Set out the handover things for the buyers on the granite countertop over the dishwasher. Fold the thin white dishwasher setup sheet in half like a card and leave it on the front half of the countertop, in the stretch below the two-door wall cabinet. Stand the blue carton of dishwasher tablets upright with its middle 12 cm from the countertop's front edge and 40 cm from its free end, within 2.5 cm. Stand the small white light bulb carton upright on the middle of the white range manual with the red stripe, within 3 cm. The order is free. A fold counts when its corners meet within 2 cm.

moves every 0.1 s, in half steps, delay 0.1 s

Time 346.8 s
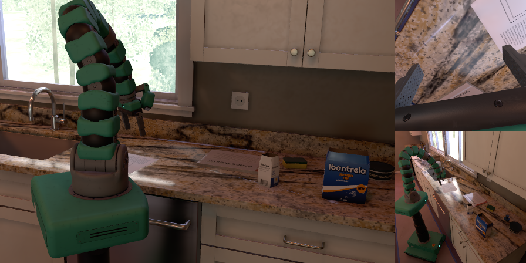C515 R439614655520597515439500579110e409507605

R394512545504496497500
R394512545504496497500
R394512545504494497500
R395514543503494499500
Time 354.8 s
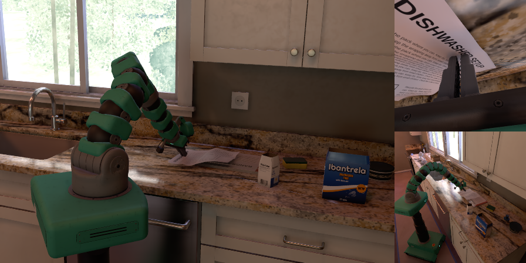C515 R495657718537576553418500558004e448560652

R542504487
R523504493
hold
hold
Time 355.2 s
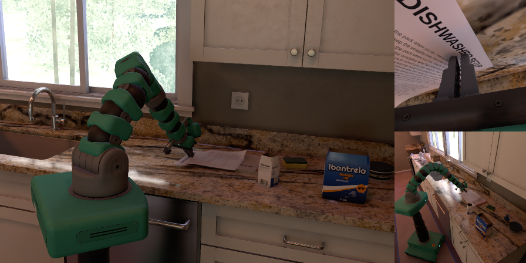C515 R500657717537576553418500558004e452560651

hold
hold
hold
R503486495
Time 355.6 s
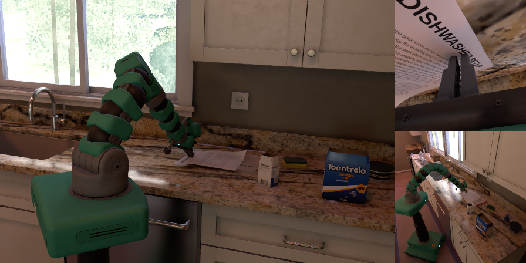C515 R500657717537576553418500558004e452560651

R502466487
R500442473497500501500
R501430456495498502500
R505432443492496503500
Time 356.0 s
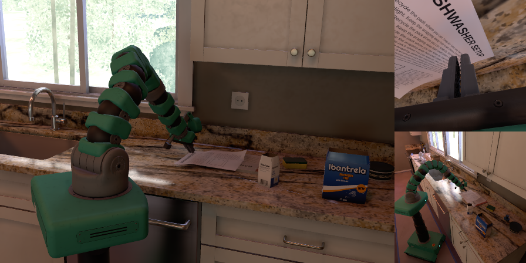C515 R500646711536577552418500557004e451548648

R510448429488496506500
R510458427486494506500
R510464427486494506500
R511468430486494506500
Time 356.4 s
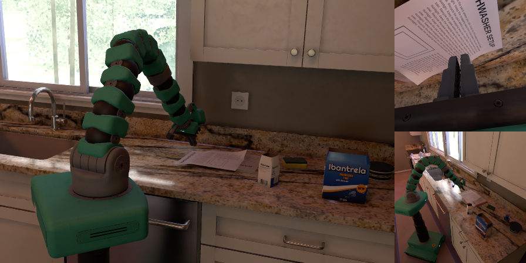C515 R502637696531583547416501554004e461532638

R512466424485494508500
R511464417484494510500
R512462415484494510500
R511462417485492508500e573472400
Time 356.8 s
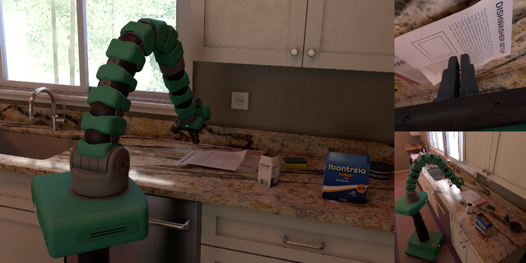C515 R504630679523588541413500549004e480522618

R508468419485492508500e560482407
R506472436486494506500
R504482455488496506500
R501490480
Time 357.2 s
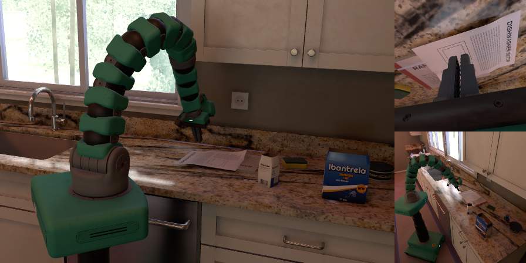C515 R505624666517592535410500545004e489519602

hold
hold
R498498499
R499498502500500500510
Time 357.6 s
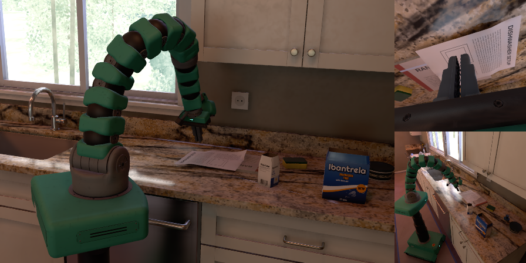C515 R505624665516593534410500544004e490519601

R498504514503500499500
R495514533503498499500
R490524553504496497500
R489532568506494496500
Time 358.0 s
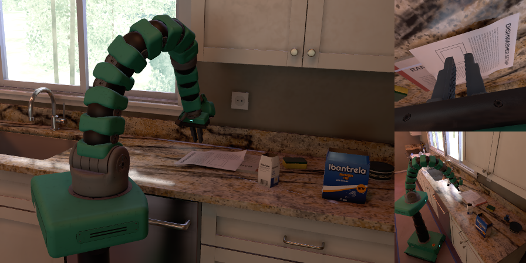C515 R504627672517592535410500543014e489522608

R487538583509492495500
R487540591511492496500
R483544596512492494500
R485540597512492494500
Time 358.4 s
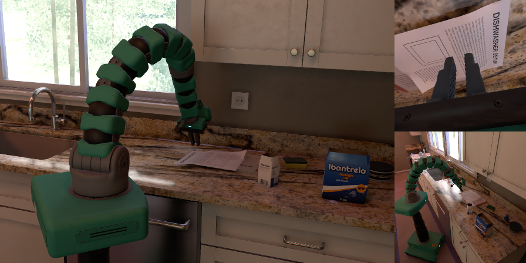C515 R502637691517590541408500538014e485531625

R481542595513492495500
R485542595513494495500
R488546585511494496500
R493546570509494495500
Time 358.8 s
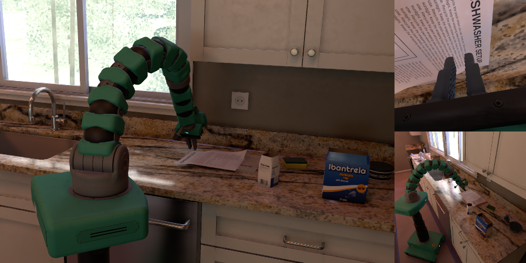C515 R498647710516587548406499533014e482544639

R501544549
R504540529
R506528512
R505520504
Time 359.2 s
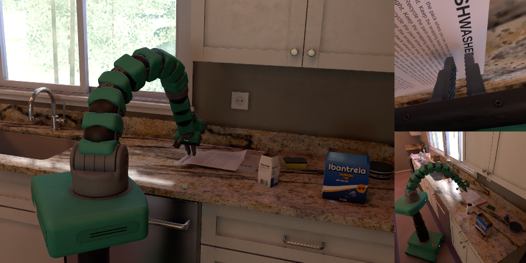C515 R498656716516585549405500532014e480552645

Re503512499
hold
R502502501
hold
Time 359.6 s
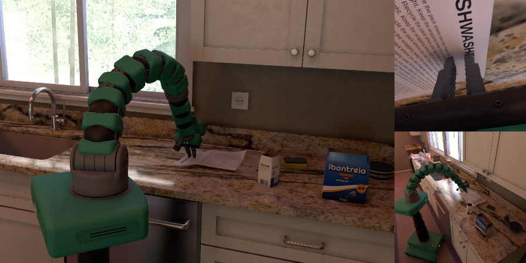C515 R499657717517585550405500532014e480555646

hold
R495500493
R486500482
R480502473500502500500e488484497
R477502469e497492483
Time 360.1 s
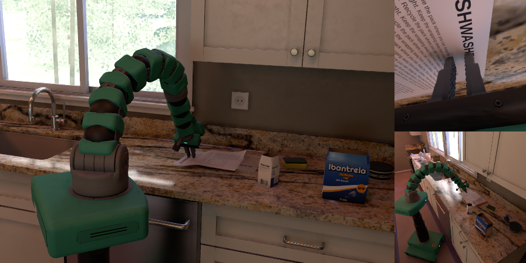C515 R497657714517585550405500532014e478552646

R474502467e506500469
R474502470497502501500
R470502461
R459502447497504501500
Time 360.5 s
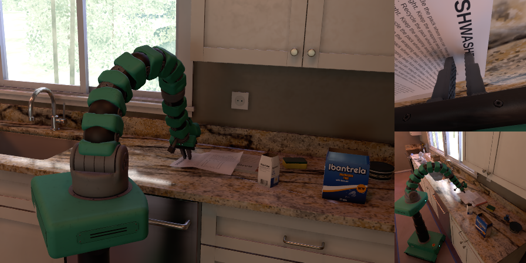C515 R492658708518585550406500533014e480553639

R449504436
R444504436497502501500
R442504437496502500500
R444504436496504500500
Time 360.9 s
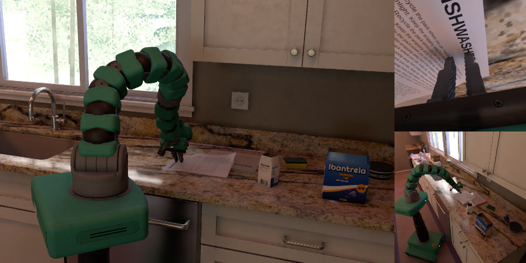C515 R482657697518585550406499534014e484557626

R444506437
R444506436495502502500
R444506436494504504500e471458524
R450506438e459444538
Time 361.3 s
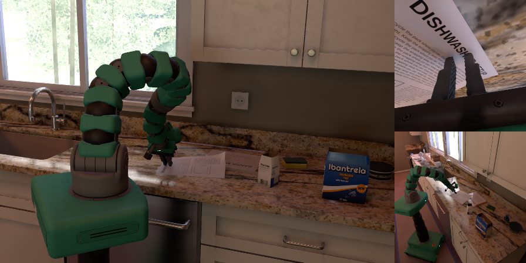C515 R469657683519585549407500537014e484559617

R451508441
R464506454495502502500
R478506476e486496506
hold
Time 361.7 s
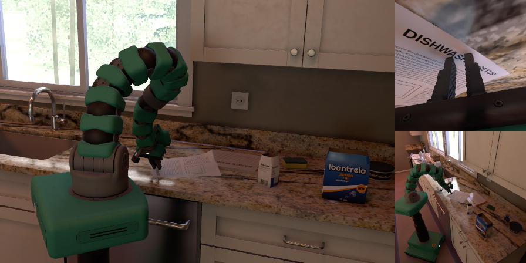C515 R461657673519585548407499538014e481556617

hold
hold
hold
hold
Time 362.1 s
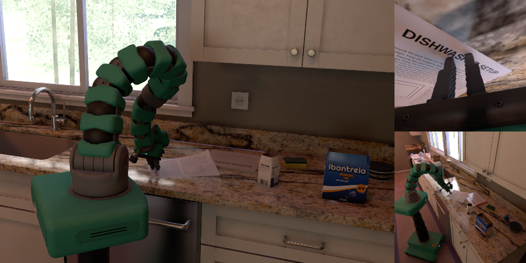C515 R460657672519586547408500538014e480554618

R501488498497500501518
R504470500
R516446508499498502500
R528432516499494506500
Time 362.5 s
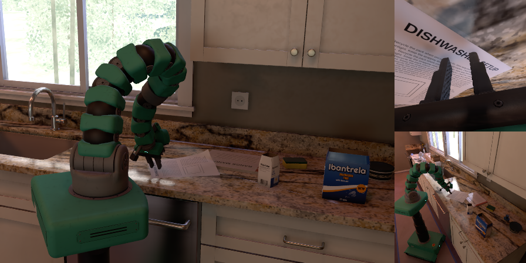C515 R461653672518587546407499538032e479547617

R541444522501490512500
R547462527502488514500
R550470531501486516500
R552474536502484519500
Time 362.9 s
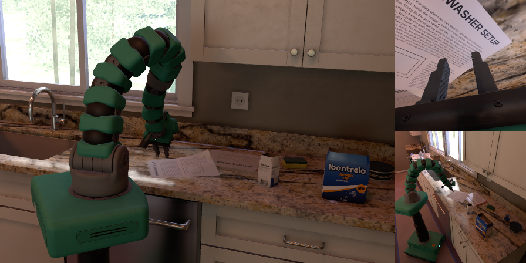C515 R470643677508588547405492532032e479532618

R550482535504482520500
R556486536504482520500e527498531
R563488539502480523500e549512532
R571484545502476528500e574524531
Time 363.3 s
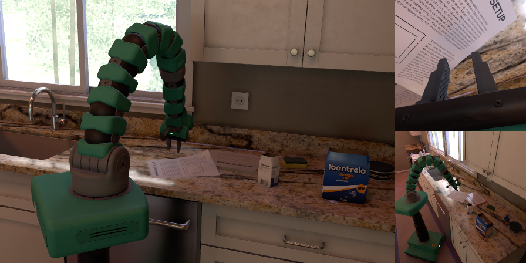C515 R482639685490587548404478520032e481530626

R576486545504476529500e594538525
R573484542505478527500e600546517
R567484537504482524500e599550512
R563486535505484522500
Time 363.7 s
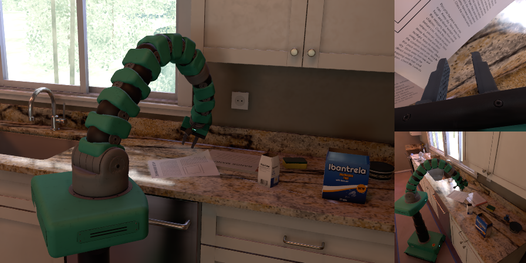C515 R495637693468584544408462505032e494535631

R558488532505484522500
R551492527504486520500
R546496524505488518500
R541498522504490515500
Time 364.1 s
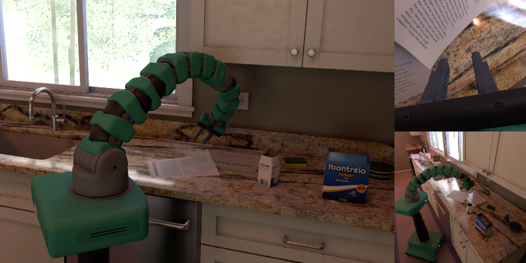C515 R508634701451577540414449494032e512547634

R541504520502492514500
R539520516503492512500
R535542515504494511500
R527550509501498507500
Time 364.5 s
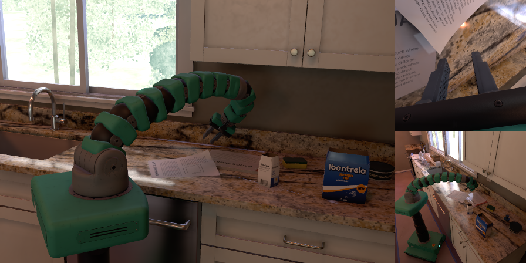C515 R517637706439571535421440486032e527569637

R516544503
R506528501
hold
hold
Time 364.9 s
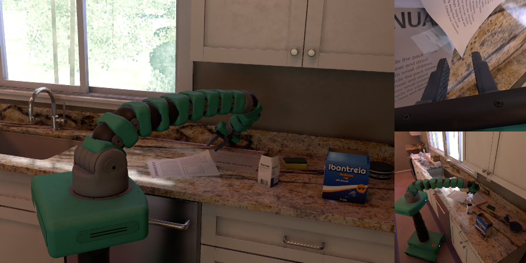C515 R521645707438570535423438485032e529578637

hold
R499500497
R493512492
R483522485
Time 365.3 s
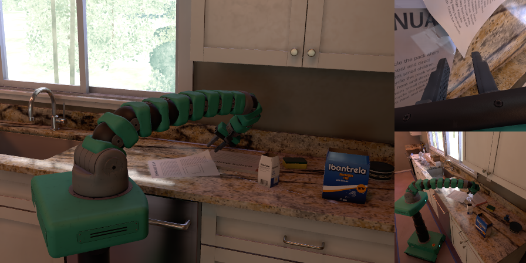C515 R520645707438570536423438485032e529577637

R475524483
R471516486
R469508490
R476500495
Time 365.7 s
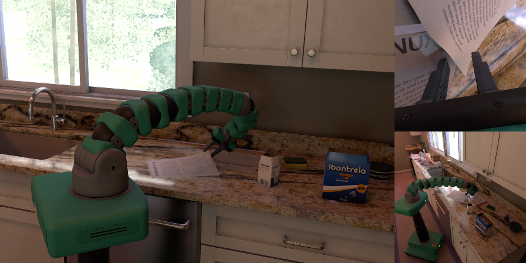C515 R516650704437569536423438485032e527575637

R484498497
R494498499
hold
hold
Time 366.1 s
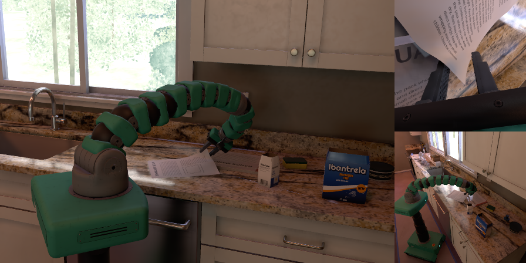C515 R512650703438570536423438485032e525572637

hold
R498496499500500500468
hold
hold
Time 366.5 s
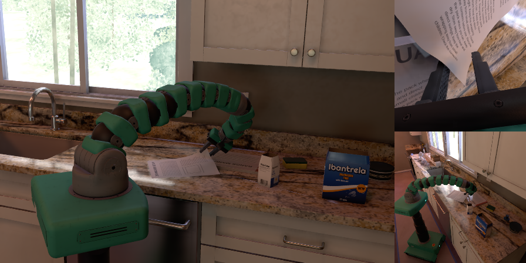C515 R512650703438570536423438485021e525572637

hold
hold
hold
hold
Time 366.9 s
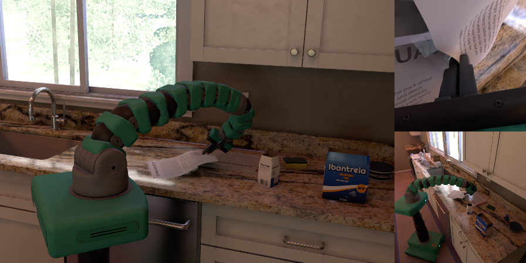C515 R512650703438570536423438485002e525572637

hold
hold
hold
hold
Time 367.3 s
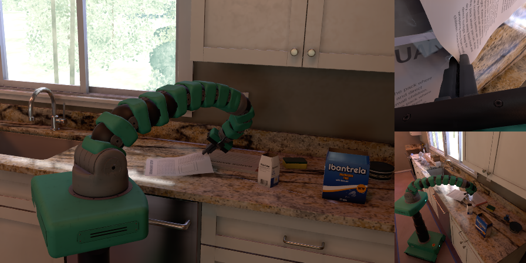C515 R512650703438570536423438485002e525572637

hold
hold
hold
hold
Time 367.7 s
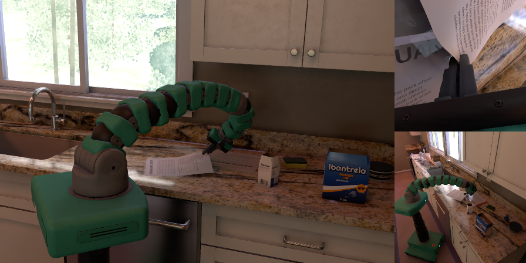C515 R512650703438570536423438485002e525572637

hold
hold
R498492499501498494500
R496484500502498487500
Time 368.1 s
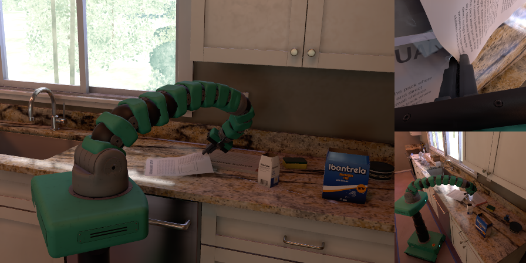C515 R512650703438570536422439485002e524571637

R493474501501498480500
R490470502501498476500
R488466501502498472500
R488466501500498471500
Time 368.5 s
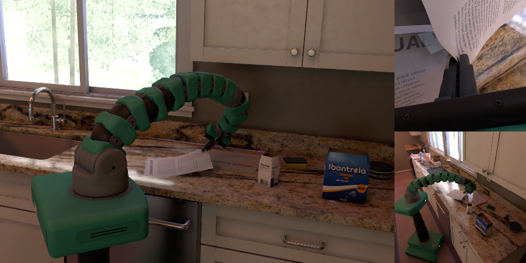C515 R511645704449578536414451483002e516558638

R486466498500496471500
R485468495503498470500
R480470490503500470500
R477468491503500470500
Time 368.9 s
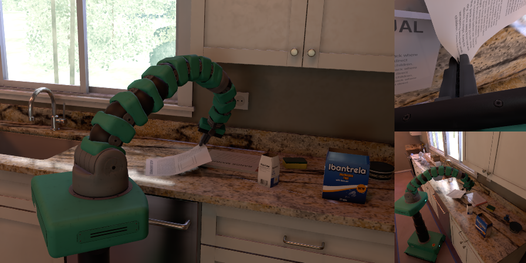C515 R508639703466586538406470482002e502544638

R477468491503498470500
R477468489505498471500
R474472490505500471500
R474474490505500471500
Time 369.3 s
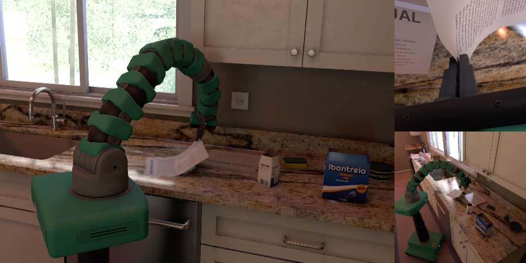C515 R504633701484590541402492480002e485533636

R469478490503500470500
R469478490505500471500e422468491
R466482488505500471500e427474490
R465480490505500471500e425478490
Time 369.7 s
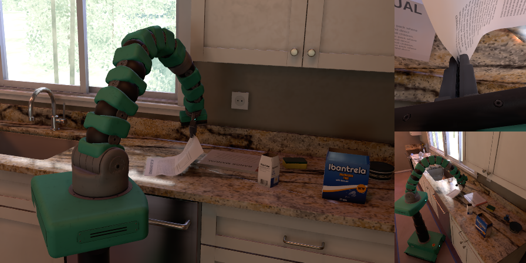C515 R497629698503589546403513480002e470526634

R462482491507502472500
R463484489507502472500
R465484490505500471500
R462484491505500471500
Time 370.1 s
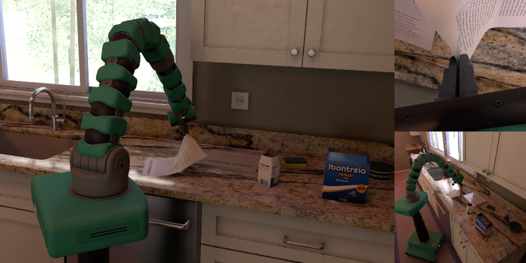C515 R490625696520584550408533482002e456522630

R460488492506502469500
R457494493505502471500
R454500494505502471500
R452502495507502472500e403526509
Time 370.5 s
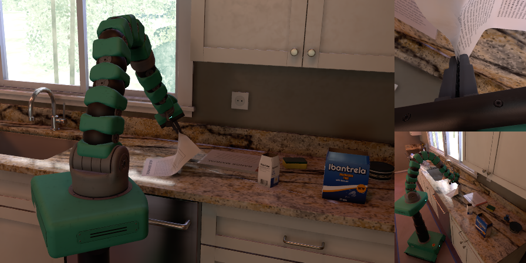C515 R482624694537576554417552483002e441523630

R447506495505502471500
R445508494505502471500
R444510497505502471500
R443514495505502471500
